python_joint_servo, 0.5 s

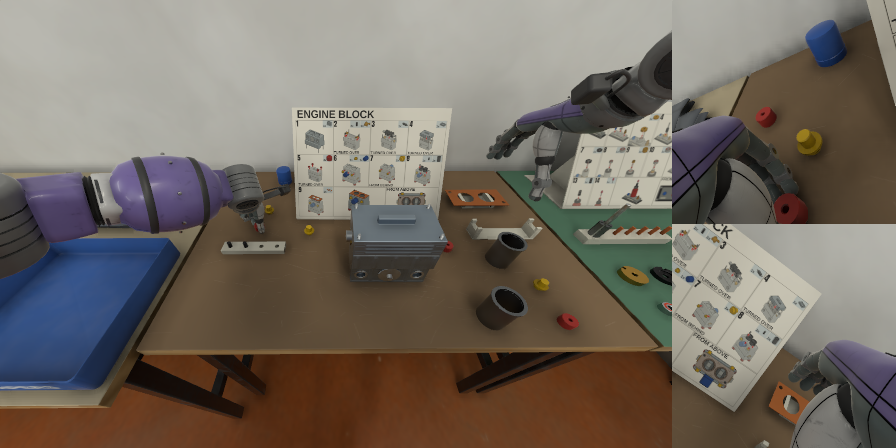R joints 137 73 -93 109 77 -72 39, 536 -319 1043, 0 0 -100, 100 0 0, 96, tips 15 -20 119, 21 113 120, 4 114 121, -12 115 117. L joints 114 39 -105 86 47 -68 93, 630 218 816, -1 -1 -100, -86 -50 1, 25, tips 15 -26 124, 24 -65 126, 6 -66 125, -10 -40 66. Torso joints 383. Base. Head 0 45. Camera 182 0 1265, 71 0 -71, 0 -100 0
right.servo_j([2.394, 1.267, -1.624, 1.906, 1.340, -1.253, 0.681])
right.gripper.move(0.096)
right.move_thumb(0.015, -0.020, 0.119)
right.move_index(0.021, 0.113, 0.120)
right.move_middle(0.004, 0.114, 0.121)
right.move_ring(-0.012, 0.115, 0.117)
left.servo_j([1.987, 0.673, -1.840, 1.508, 0.825, -1.188, 1.632])
left.gripper.move(0.025)
left.move_thumb(0.015, -0.026, 0.124)
left.move_index(0.024, -0.065, 0.126)
left.move_middle(0.006, -0.066, 0.125)
left.move_ring(-0.010, -0.040, 0.066)
torso.move(0.383)
base.move(0.000, 0.000, 0.000)
head.move(0.000, 0.785)

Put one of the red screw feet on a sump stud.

right.move_thumb(0.015, -0.019, 0.119)
right.move_index(0.021, 0.113, 0.119)
right.move_middle(0.004, 0.113, 0.121)
left.gripper.move(0.007)
left.move_thumb(0.015, -0.036, 0.122)
left.move_index(0.023, -0.056, 0.124)
left.move_middle(0.006, -0.060, 0.124)
left.move_ring(-0.010, -0.040, 0.064)
head.move(0.000, 0.783)
